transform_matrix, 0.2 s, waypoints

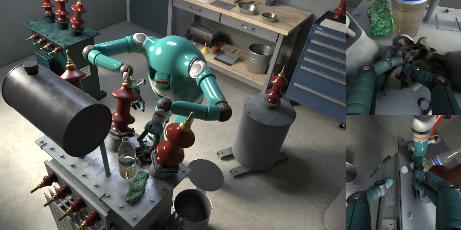R 479 151 1043, 42 82 -38, 70 -3 72, 39, tips 0 -29 146, 12 28 147, -12 28 147. L 641 337 981, 73 13 -67, 17 -99 -1, 0, tips 0 6 139, 12 -8 142, -12 -9 142. Camera 1306 974 1996, -61 -45 -65, -63 77 6
right matrix: -0.576 0.698 0.425 0.479 0.567 -0.033 0.823 0.151 0.589 0.715 -0.377 1.043; gripper: 0.039; thumb: 0.000 -0.029 0.146; index: 0.012 0.028 0.147; middle: -0.012 0.028 0.147
left matrix: 0.663 0.172 0.728 0.641 0.109 -0.985 0.133 0.337 0.740 -0.009 -0.672 0.981; gripper: 0.000; thumb: 0.000 0.006 0.139; index: 0.012 -0.008 0.142; middle: -0.012 -0.009 0.142

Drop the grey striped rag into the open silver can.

right matrix: -0.576 0.698 0.425 0.479 0.567 -0.033 0.823 0.151 0.588 0.715 -0.377 1.043; gripper: 0.040
left matrix: 0.664 0.171 0.728 0.635 0.109 -0.985 0.132 0.336 0.740 -0.009 -0.672 1.015; thumb: 0.000 -0.003 0.136; index: 0.012 0.000 0.140; middle: -0.012 0.000 0.140
